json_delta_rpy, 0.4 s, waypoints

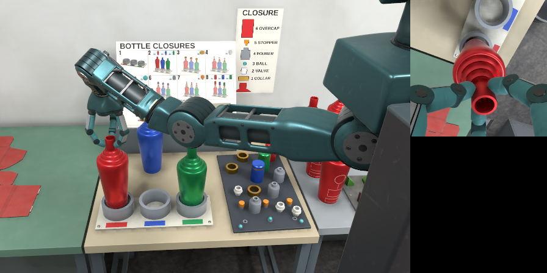R 490 457 255, -7 2 -100, -97 23 7, 19, tips 0 -13 149, 18 11 151, -17 10 150. Base. Camera -422 391 839, 82 -18 -54, -19 -98 2

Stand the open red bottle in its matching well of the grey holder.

{"arm": {"position": {"x": -0.7, "y": -0.2, "z": -1.7}, "rotation": {"roll": 0.1, "pitch": -0.1, "yaw": 0.0}, "grip": 0.15, "thumb": {"thumb_x": 1.0, "thumb_y": 25.0, "thumb_z": -17.0}, "index": {"index_x": -40.0, "index_y": -23.0, "index_z": -37.0}, "middle": {"middle_x": 38.0, "middle_y": -19.0, "middle_z": -33.0}}, "base": {"forward": -0.1, "left": 0.0, "turn_left": 0.0}}
